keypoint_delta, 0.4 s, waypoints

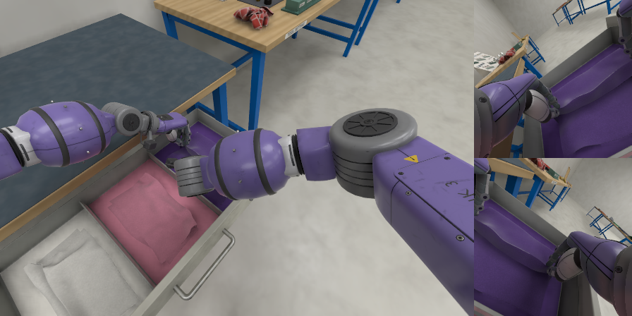R -17 535 317, 6 99 8, 61 -10 79, 0, tips 16 41 123, 23 53 125, 4 51 124, -12 48 122. L -173 535 447, 7 99 8, -66 11 -75, 0, tips 16 -41 124, 23 -53 125, 5 -50 124, -13 -48 122. Base. Head 6 54. Camera 1277, 0 81 58, 100 0 0

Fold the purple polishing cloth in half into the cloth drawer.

R493515490500501501500501501t502521490i497486494m500496498r500500500 L493515491t502478490i497515493m500505498r500500500 B500500500
